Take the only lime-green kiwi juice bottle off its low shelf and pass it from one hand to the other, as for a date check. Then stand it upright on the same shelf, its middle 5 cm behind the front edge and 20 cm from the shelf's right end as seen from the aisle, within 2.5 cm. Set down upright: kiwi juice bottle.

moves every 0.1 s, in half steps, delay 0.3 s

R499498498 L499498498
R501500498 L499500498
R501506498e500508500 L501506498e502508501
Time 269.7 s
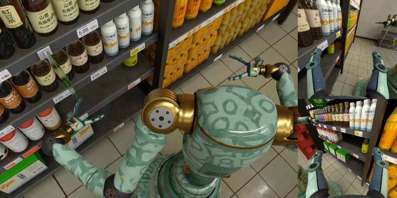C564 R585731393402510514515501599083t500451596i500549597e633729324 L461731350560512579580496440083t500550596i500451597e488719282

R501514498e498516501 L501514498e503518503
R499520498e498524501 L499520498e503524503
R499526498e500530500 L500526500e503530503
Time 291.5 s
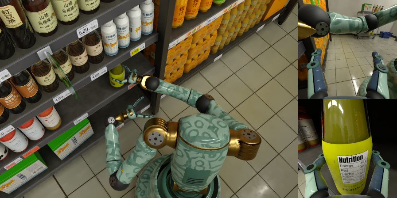C564 R475795423405498531531501595061t500465596i500537597e575797386 L509805386590504543543499410083t500549596i500450597e483814306

R502498499
hold
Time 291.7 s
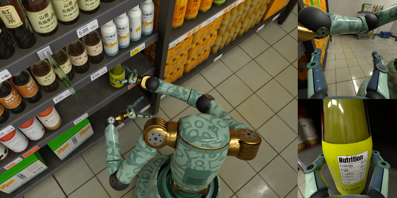C564 R475796423405498531531501595061t500465596i500537597e575797386 L509805386590504543543499410083t500549596i500450597e483813306

hold
hold
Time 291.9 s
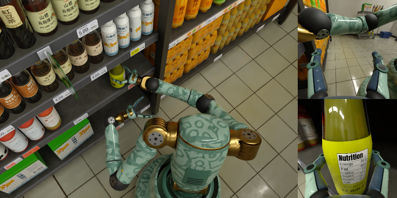C564 R475796423405498531531501595061t500465596i500537597e575797386 L510805386590504543543499410083t500549596i500450597e483813306

hold
Rt500518499i500471496
Rt500501500i500500501
Rt500498500i500502500
Rt500496500i500504500
Rt500490500i500509500
R501498498t500487500i500510500
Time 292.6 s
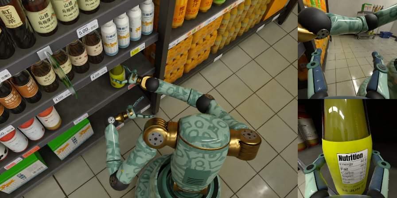C564 R475796423405498531531501595064t500463596i500539597e575796386 L509805386590504543543499410083t500549596i500450597e483813306

Rt500491500
hold
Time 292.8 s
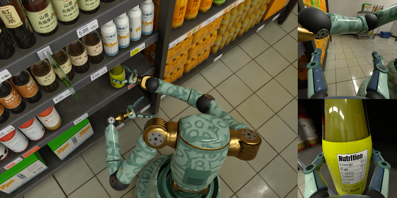C564 R475796423405498531531501595069t500461596i500541597e575796386 L509805386590504543543499410083t500549596i500450597e483813306

hold
hold
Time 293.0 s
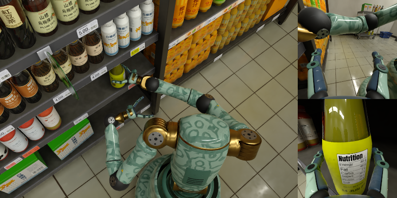C564 R475796423405498531531501595083t500451597i500549597e575796386 L509805386590504543543499410083t500549596i500450597e483813306

R511498495
R526498489
R545498484
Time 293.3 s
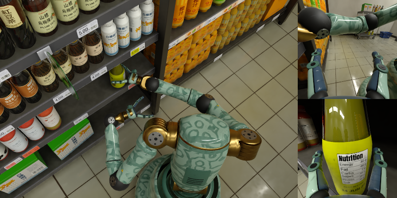C564 R475796423405498531531501595083t500450596i500550597e575796386 L509805386590504543543499410083t500549596i500450597e483813306

R562500477e567532503
R572500475e575530503
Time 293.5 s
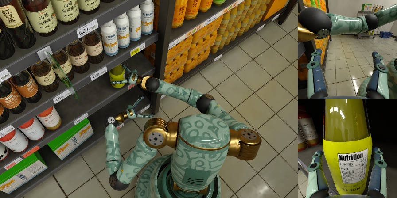C564 R476796423405498531531501595083t500450596i500550597e576797386 L509805386590504543543499410083t500549596i500450597e483813306

R576500474e576528498
R568500476e567522495
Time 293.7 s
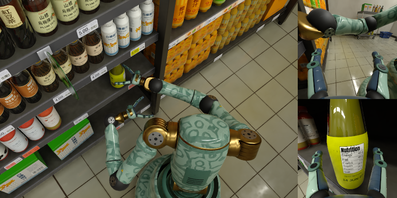C564 R480796422405498531531501595083t500450596i500550597e581800386 L509805386590504543543499410083t500549596i500450597e483813306

R553500480e552514494
R534500487e534506495
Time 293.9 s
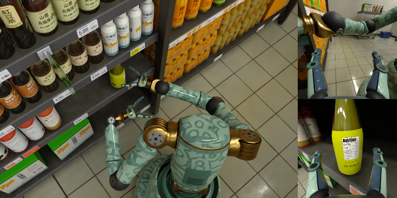C564 R488796419405498531531501595083t500450596i500550597e589804386 L510805386590504543543499410083t500549596i500450597e483813306

R515498494e514502498
Re504500501
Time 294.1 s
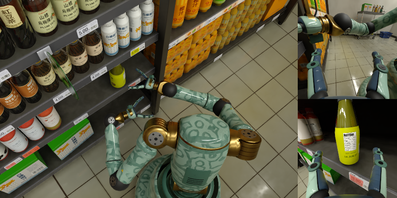C564 R494797417405498531531501595083t500450596i500550597e597807386 L510805386590504543543499410083t500549596i500450597e483813306

R501498498
hold
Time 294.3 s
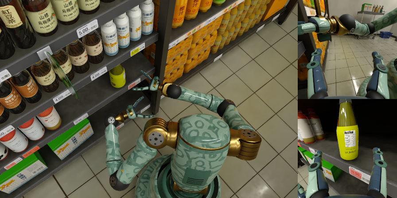C564 R500797415405498531531501595083t500450596i500550597e601808385 L509805386590504543543499410083t500549596i500450597e483813306

hold
hold
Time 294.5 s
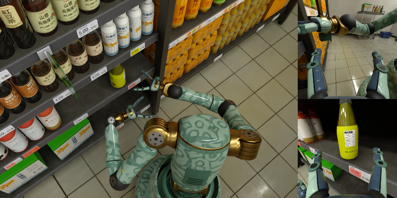C564 R500797415405498531531501595083t500450596i500550597e601808385 L509805386590504543543499410083t500549596i500450597e483814306

hold
hold
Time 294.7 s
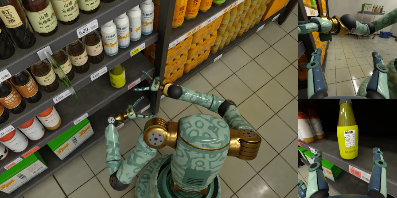C564 R500797415405498531531501595083t500450596i500550597e601808385 L509805386590504543543499410083t500549596i500450597e483814306

hold
hold
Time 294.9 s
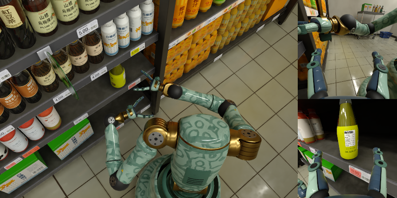C564 R500797415405498531531501595083t500450596i500550597e601808385 L509805386590504543543499410083t500549596i500450597e483814306

hold
hold
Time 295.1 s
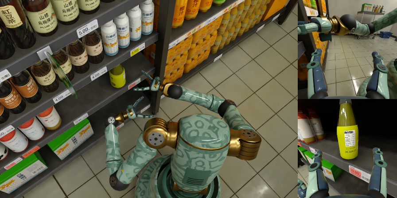C564 R500797415405498531531501595083t500450596i500550597e601808385 L509805386590504543543499410083t500549596i500450597e483814306

hold
hold
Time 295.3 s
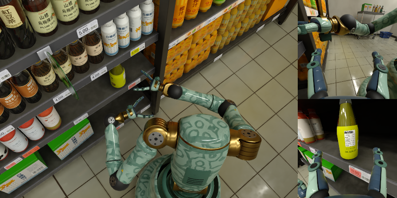C564 R500797415405498531531501595083t500450596i500550597e601808385 L509805386590504543543499410083t500549596i500450597e483814306

done
